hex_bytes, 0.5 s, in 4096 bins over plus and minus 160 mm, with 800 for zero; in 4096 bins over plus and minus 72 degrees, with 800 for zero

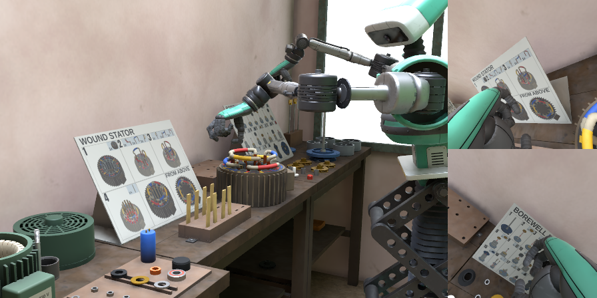R 224 185 2185, 11 99 -6, -88 12 46, 12, tips 18 28 107, 17 67 107, 7 43 74, -10 40 65, -22 39 59. L 6 293 1649, -14 98 -12, 99 14 3, 21, tips 17 -22 107, 16 -74 108, 7 -44 74, -10 -40 66, -21 -39 59. Base. Camera 1250, 0 18 98, 100 -1 0

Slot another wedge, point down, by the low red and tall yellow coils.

800800800800800800DFA80080080080080080080080080080080080080080080028F694A868098CDA85DEE7F98037F680C84E7FA800800800800800800800800800800800800
